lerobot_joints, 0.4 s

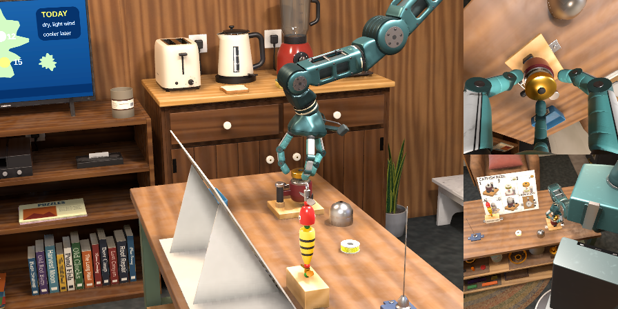R joints -36 41 38 -10 -105 -20, 469 272 105, 11 16 -98, 55 81 19, 60, tips 0 -39 152, 33 19 153, -33 19 152. Torso joints 835. Base. Camera 116 2051 697, 28 -92 -29, -96 -28 -3
{"j1.pos": -35.9, "j2.pos": 40.6, "j3.pos": 37.5, "j4.pos": -9.7, "j5.pos": -105.3, "j6.pos": -20.4, "grip.pos": 41, "thumb_x.pos": 0.0, "thumb_y.pos": -38.5, "thumb_z.pos": 152.5, "index_x.pos": 32.9, "index_y.pos": 19.0, "index_z.pos": 152.8, "middle_x.pos": -33.1, "middle_y.pos": 19.1, "middle_z.pos": 152.4, "t1.pos": 834.9, "forward.pos": 0.0, "left.pos": 0.0, "turn_left.pos": 0.0}

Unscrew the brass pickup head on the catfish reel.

{"j1.pos": -33.4, "j2.pos": 39.9, "j3.pos": 38.9, "j4.pos": 14.5, "j5.pos": -103.8, "j6.pos": 30.5, "grip.pos": 41, "thumb_x.pos": 0.0, "thumb_y.pos": -38.9, "thumb_z.pos": 152.4, "index_x.pos": 33.2, "index_y.pos": 18.7, "index_z.pos": 152.7, "middle_x.pos": -33.2, "middle_y.pos": 19.3, "middle_z.pos": 152.4, "t1.pos": 834.9, "forward.pos": 0.1, "left.pos": 0.0, "turn_left.pos": 0.0}
